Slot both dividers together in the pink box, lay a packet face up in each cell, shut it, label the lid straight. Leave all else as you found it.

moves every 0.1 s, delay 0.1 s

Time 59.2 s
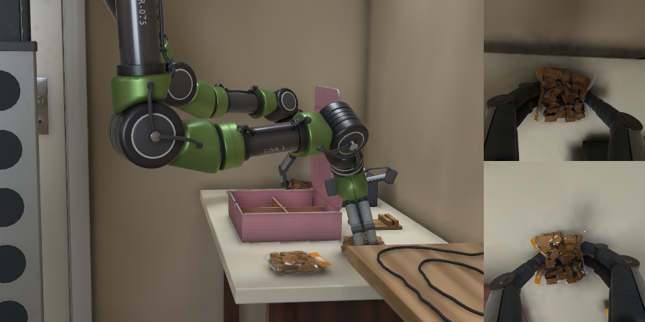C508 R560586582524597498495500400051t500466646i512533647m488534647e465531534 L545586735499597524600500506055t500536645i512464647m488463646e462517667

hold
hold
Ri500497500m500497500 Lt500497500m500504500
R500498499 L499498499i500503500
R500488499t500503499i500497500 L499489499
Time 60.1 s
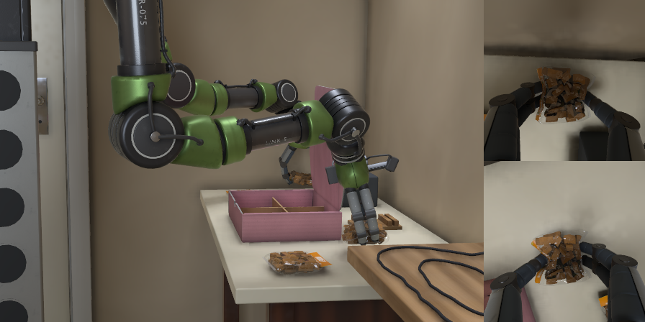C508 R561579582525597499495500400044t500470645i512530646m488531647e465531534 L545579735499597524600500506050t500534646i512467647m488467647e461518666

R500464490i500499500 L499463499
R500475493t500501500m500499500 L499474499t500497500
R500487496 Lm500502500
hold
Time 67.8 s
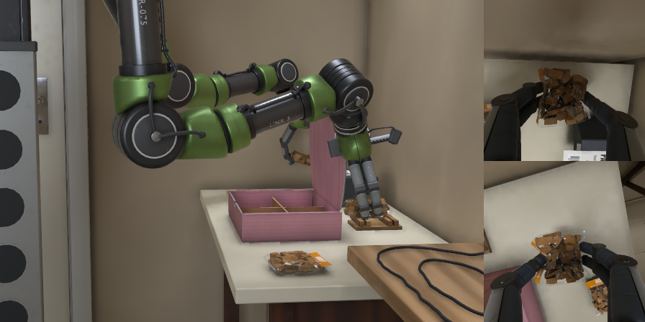C508 R561568579524597499495500400046t500468646i512530647m488531647e466531534 L545568735499597524600500506045t500531646i512470647m488469646e461518666

R469499496497499495500 L482491470499518499500
R453497501496498494500 L474487454498528499500
R446493511497497494500 L471485446499534499500
R446490523499496496500 L472486442499538500500
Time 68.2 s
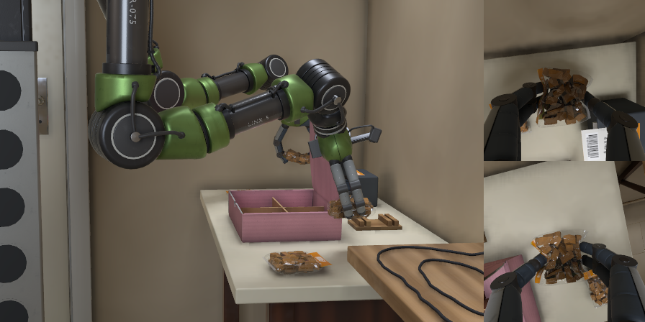C508 R551567579529596496496496400046t500468646i512530647m488531647e458530531 L539565726505597522599499485045t500531646i512470647m488469646e455522662

R450489533502496498500 L475489440499539500500
R456489541503496499500 L478491439499540501500
R461490545504496500500 L480493438500540501500
R470492551504495499500 L480494437500539500500
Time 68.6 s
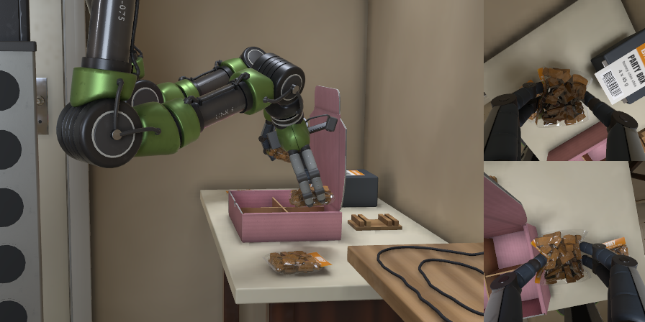C508 R535564590532595498501497400046t500468646i512530647m488531647e450529523 L531561706514597518583499444045t500531646i512470647m488469646e445527653

R481496554504495497500 L480496437501537500500
R498502557503494495500 L479499437501534499500
R513506555502494494500 L479502437501532499500
R523509550501495494500 L478505437501528498500
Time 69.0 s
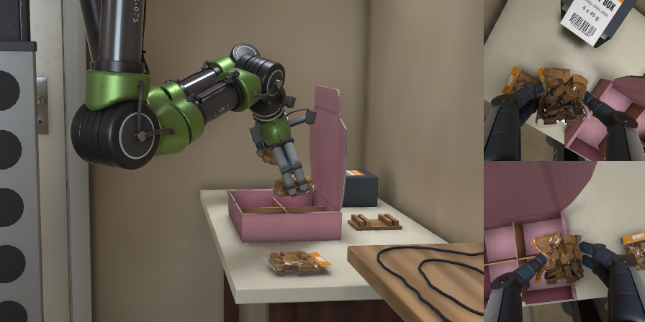C508 R530563609536593503507500400046t500468646i512530647m488531647e456530524 L524560685521597513552500415045t500531646i512470647m488469646e437529645

R527509543500496494500 L478506437501525497500
R520506528 L478508438501522495500
L478510438501519495500
R503500503501499499500 L479511442501516494500
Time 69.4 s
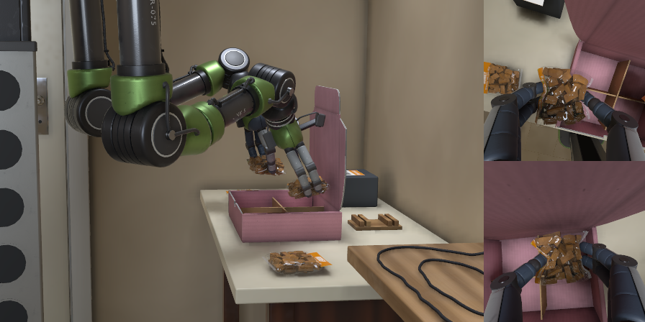C508 R538566622541591504511499401046t500468646i512530647m488531647e465531534 L517563664528596508526500403045t500531646i512470647m488469646e426531637

L481510448501513495500
R499499499 L487507465500508496500
hold
hold
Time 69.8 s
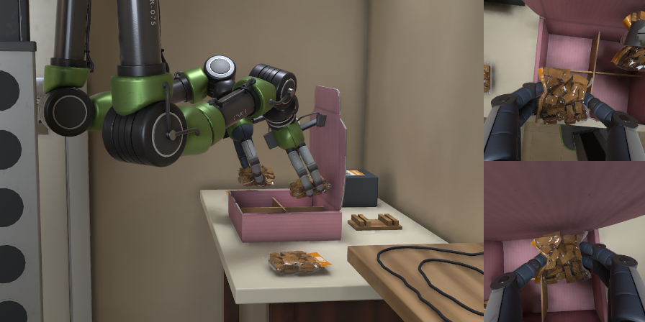C508 R538566622542591505512500401046t500468646i512530647m488531647e465531535 L512566648534594505512501401045t500531646i512470647m488469646e413530631

hold
hold
hold
hold
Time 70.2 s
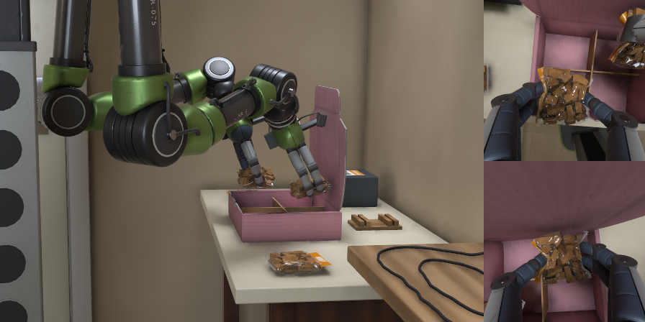C508 R539566623541591505512500401046t500468646i512530647m488531647e465531535 L512566648534594504512500401045t500531646i512470647m488469646e412530631

hold
hold
hold
hold
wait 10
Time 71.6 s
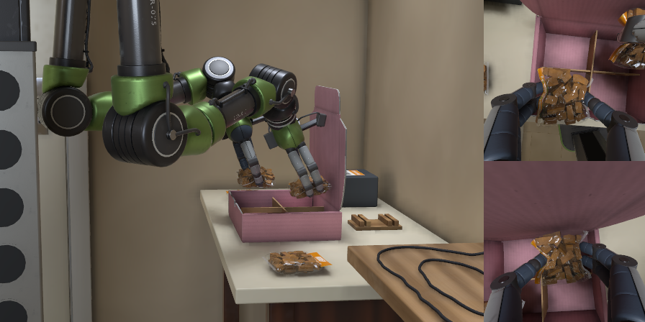C508 R538566623542591505512500401046t500468646i512530647m488531647e465531535 L512566648534594504512500401045t500531646i512470647m488469646e412530631

hold
hold
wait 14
R499508500 L498508499500501500500
R499517500 L498517499
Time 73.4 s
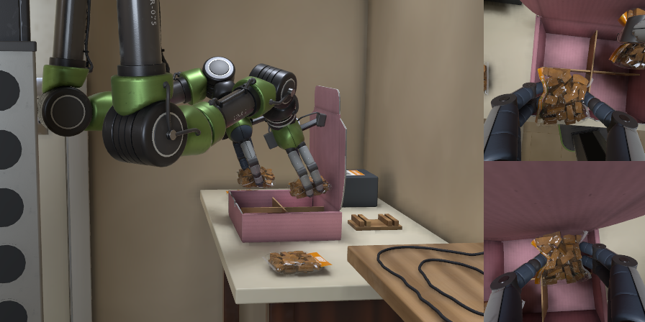C508 R539566623542591505512500401046t500468646i512530647m488531647e465531535 L512566648534594504512500401045t500531646i512470647m488469646e412530631

R499524499 L498524499
R499525499500500499500 L498525499
R499525499 L498525499
R499525499 L499525499
